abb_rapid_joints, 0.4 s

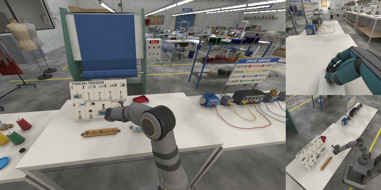R joints 5 29 29 100 115 -88 11, 502 -36 108, 56 -43 -71, -61 -79 0, 12, tips 12 28 104, 18 53 105, 1 52 105. Torso joints 526. Base. Camera 23 127 636, 76 -30 -57, -37 -93 0
MoveAbsJ [5.5,28.8,29.4,99.8,115.2,-88.1,10.5], vmax, fine, tool0;
g_MoveTo 12.2;
Set_thumb [11.9,27.8,103.9];
Set_index [18.3,52.8,105.0];
Set_middle [1.1,52.4,105.0];
Set_torso [525.7];
Set_base [0.0,0.0,0.0];

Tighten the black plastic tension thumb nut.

MoveAbsJ [5.5,28.6,29.5,100.1,115.3,-88.2,10.5], vmax, fine, tool0;
g_MoveTo 17.7;
Set_thumb [11.7,24.9,103.5];
Set_index [18.7,54.7,105.2];
Set_middle [0.9,55.7,104.7];
